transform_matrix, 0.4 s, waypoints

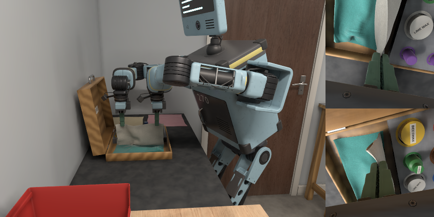R 487 -198 933, -1 -3 -100, -35 -94 3, 2. L 324 -137 932, -1 -2 -100, -35 -94 2, 2. Base. Camera 755 883 1332, -40 -87 -28, -91 41 0
right matrix: 0.938 -0.347 -0.014 0.487 -0.347 -0.937 -0.026 -0.198 -0.004 0.029 -1.000 0.933; gripper: 0.002
left matrix: 0.938 -0.347 -0.008 0.324 -0.347 -0.938 -0.022 -0.137 0.000 0.023 -1.000 0.932; gripper: 0.002
base: 0.000 0.000 0.000

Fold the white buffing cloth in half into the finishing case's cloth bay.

right matrix: 0.937 -0.347 -0.035 0.495 -0.349 -0.932 -0.097 -0.178 0.001 0.103 -0.995 0.911
left matrix: 0.937 -0.347 -0.036 0.331 -0.348 -0.933 -0.091 -0.117 -0.002 0.098 -0.995 0.910
